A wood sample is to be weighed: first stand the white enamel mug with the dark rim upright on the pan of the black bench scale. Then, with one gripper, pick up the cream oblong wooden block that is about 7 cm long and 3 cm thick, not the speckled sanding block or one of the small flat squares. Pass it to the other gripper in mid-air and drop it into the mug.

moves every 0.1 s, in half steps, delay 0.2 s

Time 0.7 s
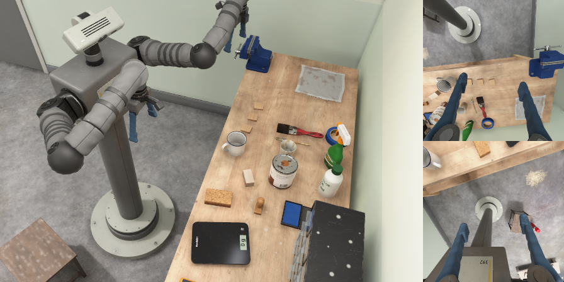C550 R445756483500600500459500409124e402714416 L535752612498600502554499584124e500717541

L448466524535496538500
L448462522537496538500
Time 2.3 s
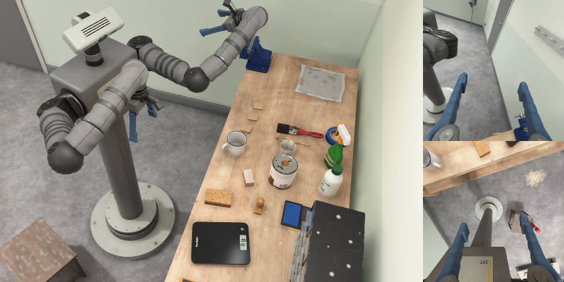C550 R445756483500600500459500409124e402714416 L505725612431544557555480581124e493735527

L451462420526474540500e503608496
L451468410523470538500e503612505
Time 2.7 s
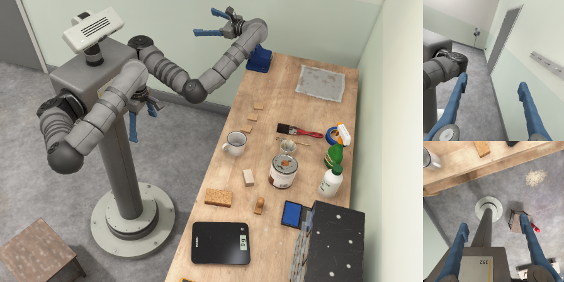C550 R445756483500600500459500409124e402714416 L497718601418518554551479584124e492749524

L454500388517452521500e520620543
L459512386514450512500e528626567
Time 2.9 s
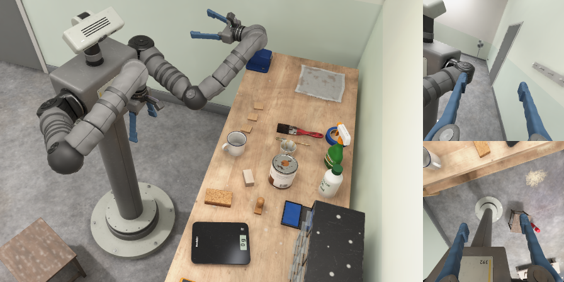C550 R445756483500600500459500409124e402714416 L493715594413507548546479586124e492757525

L466526388512448504500e545636604
L476540391511448496500e559636644
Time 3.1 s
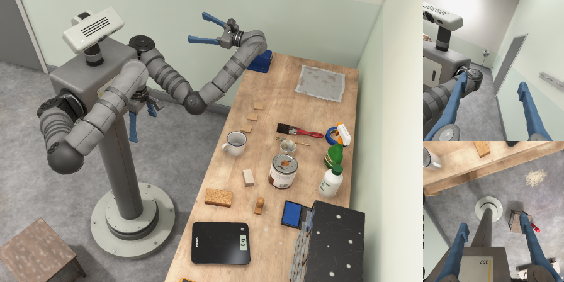C550 R445756483500600500459500409124e402714416 L490715585407499538537477590124e493766527

L487554399510448489500e572628693
L498566407509448483500e575604728
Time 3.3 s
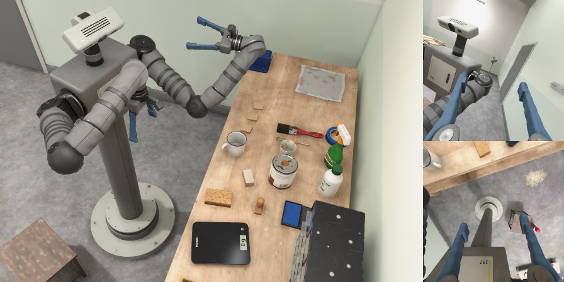C550 R445756483500600500459500409124e402714416 L487716576403496525525475593124e496776533

L512576419508450477500e571568752
L523584429508452473500e561528754
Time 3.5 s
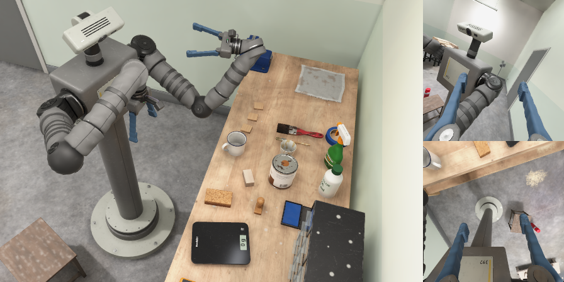C550 R445756483500600500459500409124e402714416 L485719568401497511512472595124e501787545

L537590441506454471500e548494746
L548594453507456467500e532468729
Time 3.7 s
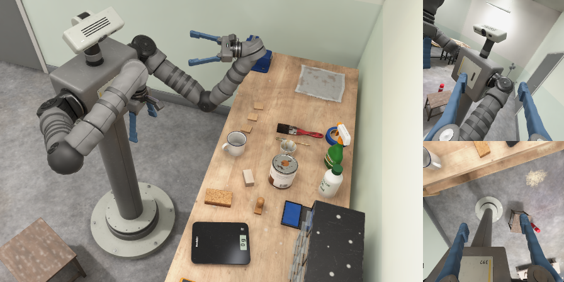C550 R445756483500600500459500409124e402714416 L485724561400502498498469595124e506794564

L560598465505458464500e520444715
L569602474506460462500e506430697
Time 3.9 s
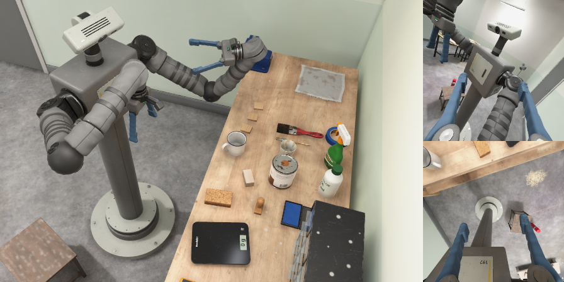C550 R445756483500600500459500409124e402714416 L487731555401510486484468593124e511795583

L580606480506460462500e496424675
L591612486506460462500
